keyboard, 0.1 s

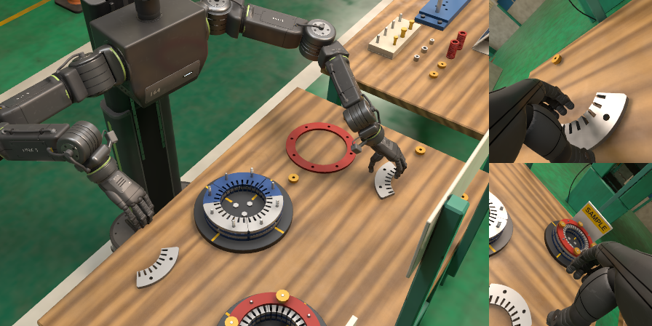R -246 935 747, 0 100 0, 87 0 -49, 54, tips 13 6 105, 18 72 106, 4 72 105, -11 73 102, -23 75 91. L 387 1136 1046, 0 100 0, -96 0 27, 58, tips 13 -4 105, 18 -74 105, 3 -75 105, -10 -75 102, -23 -74 92. Base. Camera 1172, -1 72 69, 100 1 0

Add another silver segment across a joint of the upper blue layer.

R> x1 L> f3 e2
